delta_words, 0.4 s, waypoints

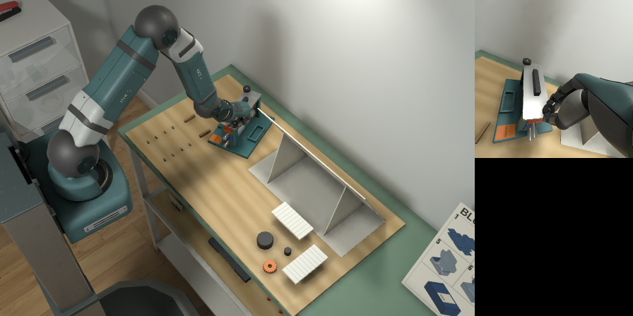R -36 1324 1191, -11 97 23, 91 0 42, 15, tips 13 28 124, 21 59 127, 5 56 124. Base. Camera 1467, -2 78 62, 100 2 0

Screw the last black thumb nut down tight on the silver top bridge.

R left 5 down 2 away 3 tipaway 0 open 5t499497500i500504500m499504500 B500500501
